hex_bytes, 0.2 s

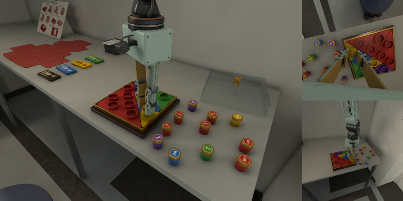R -11 332 455, 0 100 0, -53 0 85, 33. Base. Camera 1236, 1 57 82, 100 -1 0

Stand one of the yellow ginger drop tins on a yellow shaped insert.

7FF80085C800800800D88800800800
